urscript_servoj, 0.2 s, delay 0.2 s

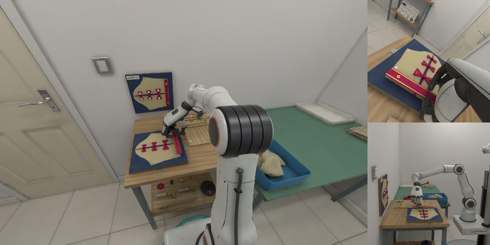R joints 8 15 93 8 96 -134, 565 61 41, -2 -1 -100, 2 100 -1, 11, tips 25 43 155, 25 86 156, 9 64 89, -14 61 79, -31 59 72. Torso joints 271. Base. Head -14 37. Camera 26 136 553, 78 -19 -60, -24 -97 0
servoj([0.1324, 0.2629, 1.6215, 0.1323, 1.6766, -2.3468])
rq_move(235)
set_thumb([0.025, 0.043, 0.155])
set_index([0.025, 0.086, 0.156])
set_middle([0.009, 0.064, 0.089])
set_ring([-0.014, 0.061, 0.079])
set_little([-0.031, 0.059, 0.072])
set_torso([0.271])
set_base([0.000, 0.000, 0.0000])
set_head([-0.2375, 0.6381])

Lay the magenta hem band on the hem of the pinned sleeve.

servoj([0.1293, 0.2633, 1.6441, 0.1533, 1.6573, -2.3503])
rq_move(255)
set_thumb([0.025, 0.051, 0.152])
set_index([0.026, 0.079, 0.153])
set_base([0.000, 0.000, 0.0003])
